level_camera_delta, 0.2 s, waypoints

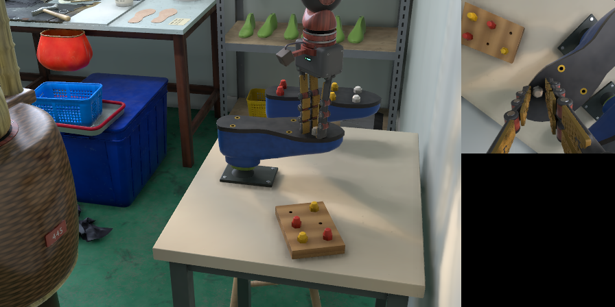R 161 541 1107, 0 100 0, -54 0 84, 25. Camera 697, -1 48 88, 100 3 0

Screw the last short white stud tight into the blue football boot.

R500500500500443500500
